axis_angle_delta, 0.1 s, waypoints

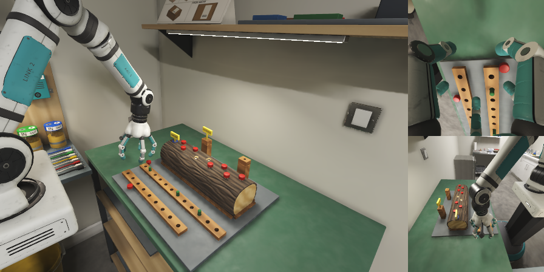R 464 241 83, -18 5 -98, 46 -88 -13, 103, tips 0 -60 147, 56 -18 146, 35 49 147, -34 48 146, -57 -18 147. Base. Camera 132 -538 561, 62 66 -43, 74 -67 4

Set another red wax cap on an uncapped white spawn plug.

position: 2.0 -0.5 0.5; rotation: -0.31 0.30 0.90 9.0; gripper: 7.4; thumb: 0.0 1.0 0.0; index: -1.7 0.6 0.0; middle: -1.1 -1.6 0.0; ring: 1.1 -1.5 0.0; little: 1.7 0.6 0.0
base: 0.0 0.1 0.0
